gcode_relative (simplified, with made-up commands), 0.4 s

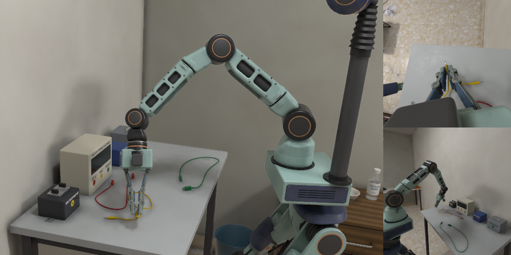R 551 186 68, -6 49 -87, 99 11 0, 8. Base. Camera 451 1368 727, -4 -95 -31, -100 3 6

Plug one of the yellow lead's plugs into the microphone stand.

G91 G1 X24.5 Y-8.6 Z13.0 A0.0 B0.0 C-24.7 S0.0
